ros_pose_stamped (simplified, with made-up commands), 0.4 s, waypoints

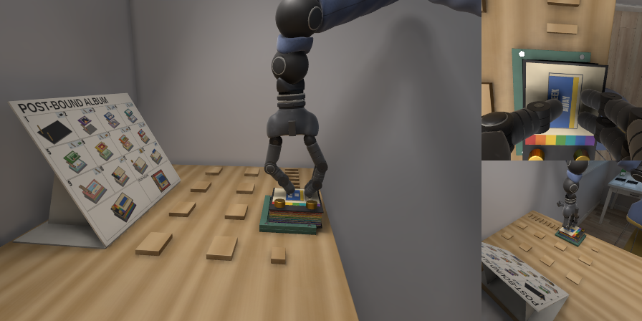R 580 -316 64, -6 -2 -100, -94 -34 6, 20, tips 0 -10 174, 15 33 179, -15 31 179. Base. Camera 347 365 295, 46 -85 -23, -88 -48 -1
pose: {position: {x: 0.5803, y: -0.3161, z: 0.0640}, orientation: {x: 0.818, y: -0.574, z: -0.021, w: 0.024}}
gripper: {position: 0.0196}
thumb: {thumb_x: 0.0000, thumb_y: -0.0102, thumb_z: 0.1740}
index: {index_x: 0.0152, index_y: 0.0326, index_z: 0.1790}
middle: {middle_x: -0.0152, middle_y: 0.0312, middle_z: 0.1786}
base: {forward: 0.0000, left: 0.0000, turn_left: 0.000}

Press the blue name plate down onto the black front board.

pose: {position: {x: 0.5787, y: -0.3174, z: 0.0626}, orientation: {x: 0.818, y: -0.574, z: -0.022, w: 0.031}}
gripper: {position: 0.0226}
thumb: {thumb_x: 0.0000, thumb_y: -0.0100, thumb_z: 0.1752}
index: {index_x: 0.0152, index_y: 0.0348, index_z: 0.1790}
middle: {middle_x: -0.0152, middle_y: 0.0348, middle_z: 0.1786}
